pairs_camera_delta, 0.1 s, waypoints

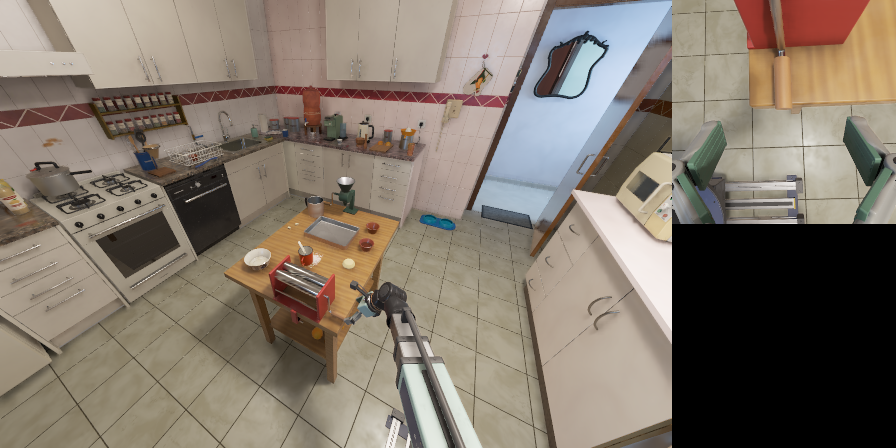R 64 347 893, -53 49 69, 49 -49 72, 96. Base. Camera 913, 0 -82 -58

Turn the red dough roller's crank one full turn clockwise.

done
